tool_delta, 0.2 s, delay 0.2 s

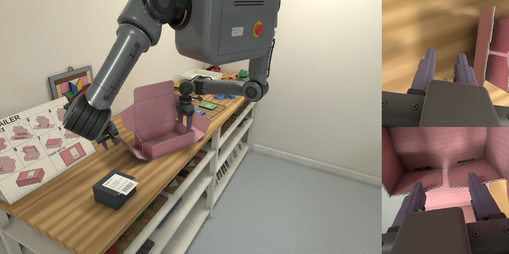R -11 659 1265, 0 100 1, -65 -1 76, 63. L -338 631 993, -3 88 47, 82 -25 52, 30. Base. Camera 1586, 2 47 88, 100 -3 0

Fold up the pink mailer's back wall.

R500498505501500500499 L478483546493500498500 B500500500
